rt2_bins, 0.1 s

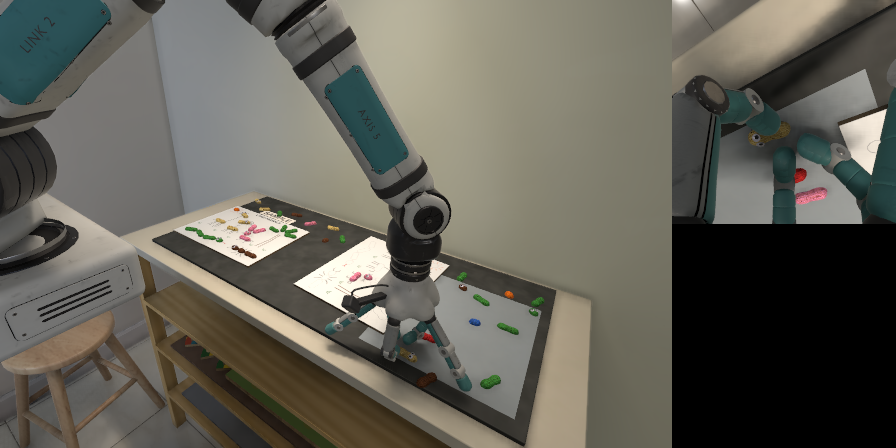R 418 -386 23, -1 0 -100, 99 12 -1, 20, tips 0 -18 133, 112 -36 130, 11 15 133, -11 15 133, -113 -36 129. Base. Camera -5 -543 453, 74 52 -43, 58 -81 3

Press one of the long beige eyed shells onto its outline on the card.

0 130 128 127 128 128 128 222 128 128 128 128 128 128 128 128 128 128 128 128 128 128 128 128 128 128
